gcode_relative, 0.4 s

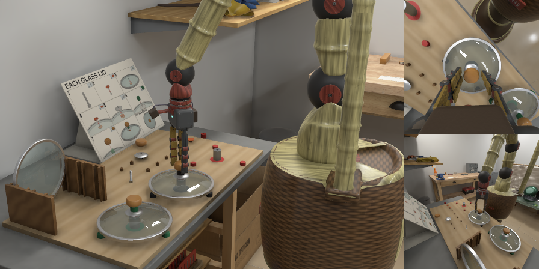R 451 8 104, 0 -1 -100, -61 79 0, 52. Base. Camera -52 1391 772, 28 -89 -37, -95 -30 1

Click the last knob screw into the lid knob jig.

G91 G1 X11.1 Y-0.1 Z37.3 A-0.1 B0.0 C9.1 S22.1
